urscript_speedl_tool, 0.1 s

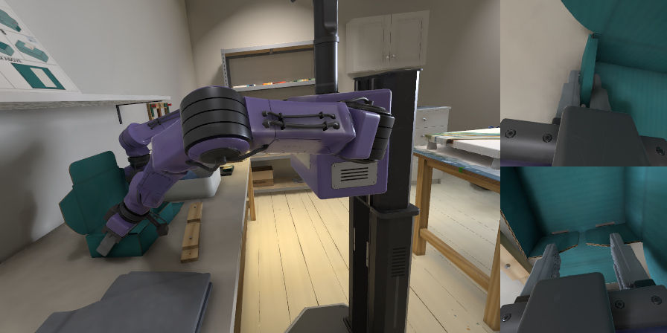R -366 292 795, 0 100 0, -100 0 9, 64. L -406 335 591, -70 72 6, 9 1 100, 13. Base. Camera 363, -2 25 97, 100 9 0

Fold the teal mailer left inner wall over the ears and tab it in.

speedl(in_tool([-0.034, 0.016, -0.065, -0.11, 0.05, 0.57]), a=5) # right
rq_move(103) # right
speedl(in_tool([0.029, 0.000, -0.028, 0.01, -0.10, -0.01]), a=5) # left
rq_move(245) # left
set_base([0.000, 0.000, 0.00])
